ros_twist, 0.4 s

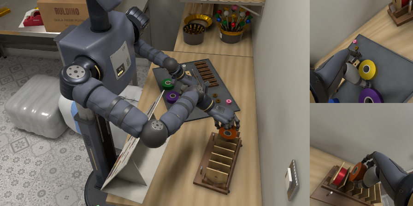R 573 62 175, 26 1 -97, 97 4 26, 45, tips 15 5 125, 15 86 125, 6 45 63, -10 43 56, -22 42 51. L 317 306 60, 0 0 -100, -94 -35 0, 92, tips 15 7 124, 24 -100 125, 7 -100 125, -10 -40 66, -22 -39 59. Base. Camera 698 -834 1170, -33 64 -69, 90 43 -4

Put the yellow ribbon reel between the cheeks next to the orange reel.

right_twist: {linear: {x: 0.005, y: -0.003, z: -0.130}, angular: {x: 0.00, y: 0.00, z: 0.02}}
right_gripper: {position: 0.030}
right_thumb: {thumb_x: 0.000, thumb_y: 0.000, thumb_z: 0.000}
right_index: {index_x: 0.000, index_y: 0.000, index_z: 0.000}
right_middle: {middle_x: 0.000, middle_y: 0.000, middle_z: 0.000}
right_ring: {ring_x: 0.000, ring_y: 0.000, ring_z: 0.000}
right_little: {little_x: 0.000, little_y: 0.000, little_z: 0.000}
left_twist: {linear: {x: 0.000, y: 0.000, z: -0.043}, angular: {x: 0.00, y: 0.00, z: 0.00}}
left_gripper: {position: 0.083}
left_thumb: {thumb_x: 0.000, thumb_y: -0.015, thumb_z: 0.000}
left_index: {index_x: 0.000, index_y: 0.011, index_z: 0.000}
left_middle: {middle_x: 0.000, middle_y: 0.013, middle_z: 0.000}
left_ring: {ring_x: 0.000, ring_y: 0.000, ring_z: 0.000}
left_little: {little_x: 0.000, little_y: 0.000, little_z: 0.000}
cmd_vel: {linear: {x: 0.000, y: 0.000}, angular: {z: 0.000}}
